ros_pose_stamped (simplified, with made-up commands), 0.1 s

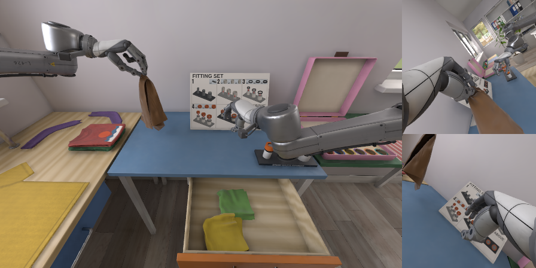R 624 -114 932, 47 17 -87, 82 29 50, 40, tips 14 23 134, 26 79 136, 7 79 135, -11 43 71. L 695 215 1099, 12 -56 -82, -17 80 -58, 0, tips 18 -45 133, 26 -60 135, 7 -59 134, -11 -47 60. Base. Head 0 38. Camera 142 1 1256, 79 0 -62, 0 -100 0
right_pose: {position: {x: 0.6240, y: -0.1135, z: 0.9324}, orientation: {x: 0.556, y: 0.790, z: 0.212, w: 0.149}}
right_gripper: {position: 0.0398}
right_thumb: {thumb_x: 0.0140, thumb_y: 0.0228, thumb_z: 0.1341}
right_index: {index_x: 0.0257, index_y: 0.0790, index_z: 0.1357}
right_middle: {middle_x: 0.0072, middle_y: 0.0787, middle_z: 0.1352}
right_ring: {ring_x: -0.0109, ring_y: 0.0434, ring_z: 0.0714}
left_pose: {position: {x: 0.6946, y: 0.2151, z: 1.0994}, orientation: {x: -0.100, y: 0.948, z: -0.300, w: 0.033}}
left_gripper: {position: 0.0000}
left_thumb: {thumb_x: 0.0177, thumb_y: -0.0448, thumb_z: 0.1330}
left_index: {index_x: 0.0261, index_y: -0.0604, index_z: 0.1349}
left_middle: {middle_x: 0.0068, middle_y: -0.0585, middle_z: 0.1345}
left_ring: {ring_x: -0.0109, ring_y: -0.0469, ring_z: 0.0605}
base: {forward: 0.0000, left: 0.0000, turn_left: 0.000}
head: {pan: 0.001, tilt: 0.663}

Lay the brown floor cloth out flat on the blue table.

right_pose: {position: {x: 0.6242, y: -0.1136, z: 0.9322}, orientation: {x: 0.556, y: 0.790, z: 0.212, w: 0.148}}
right_gripper: {position: 0.0399}
right_thumb: {thumb_x: 0.0139, thumb_y: 0.0232, thumb_z: 0.1341}
right_index: {index_x: 0.0263, index_y: 0.0790, index_z: 0.1358}
right_middle: {middle_x: 0.0076, middle_y: 0.0785, middle_z: 0.1357}
right_ring: {ring_x: -0.0109, ring_y: 0.0434, ring_z: 0.0715}
left_pose: {position: {x: 0.6954, y: 0.2162, z: 1.0994}, orientation: {x: -0.083, y: 0.949, z: -0.301, w: 0.027}}
left_thumb: {thumb_x: 0.0177, thumb_y: -0.0529, thumb_z: 0.1304}
left_index: {index_x: 0.0248, index_y: -0.0551, index_z: 0.1330}
left_middle: {middle_x: 0.0066, middle_y: -0.0555, middle_z: 0.1331}
left_ring: {ring_x: -0.0109, ring_y: -0.0469, ring_z: 0.0604}
base: {forward: 0.0002, left: 0.0001, turn_left: 0.000}
